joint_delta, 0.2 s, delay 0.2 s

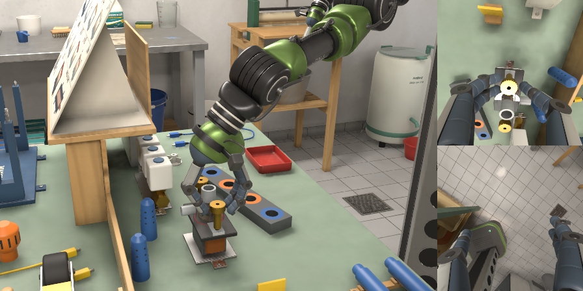R joints 55 -7 100 37 -111 53, 326 -441 173, 16 -7 -99, -24 -97 3, 126, tips 0 -75 146, 12 74 147, -12 74 147. L joints 64 13 69 25 -49 140, 336 671 122, 0 0 -100, 82 57 0, 30, tips 0 24 145, 12 -23 147, -12 -22 147. Torso joints 845. Base. Camera 121 1376 548, 27 -88 -39, -96 -29 1

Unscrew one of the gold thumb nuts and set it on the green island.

L535537469645318169500t500499500i500500500m500500500 B500500500
